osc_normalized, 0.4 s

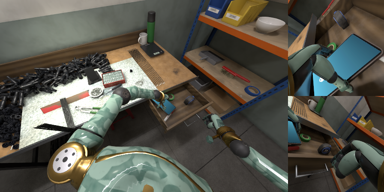R 401 -252 132, 31 22 -93, 95 0 32, 0, tips 18 37 68, 14 41 104, 5 36 62. L 498 -17 39, -4 2 -100, -85 53 5, 81, tips 13 14 102, 17 -89 104, 3 -81 106. Camera 125 17 656, 53 16 -83, 28 -96 0

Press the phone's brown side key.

[-0.068, -0.110, -0.165, -0.195, -0.271, 0.194, 1.00, 0.000, 0.000, 0.000, 0.000, 0.000, 0.000, 0.000, 0.000, 0.000, 0.090, 0.127, -0.055, 0.129, -0.082, 0.004, -0.76, 0.000, 0.000, 0.000, 0.000, 0.000, 0.000, 0.000, 0.000, 0.000]
